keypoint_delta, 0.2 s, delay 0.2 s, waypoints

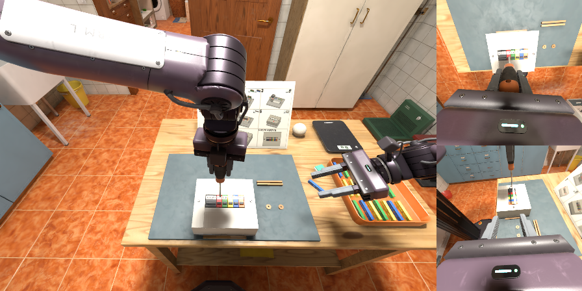R 263 418 244, -86 51 2, 2 -1 100, 46. L 5 388 269, 0 100 0, 99 0 -16, 33. Base. Camera 651, 0 74 67, 100 0 0

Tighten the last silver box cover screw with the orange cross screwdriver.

R500500500499500499499500499 L525500500466500518534500482 B500500500
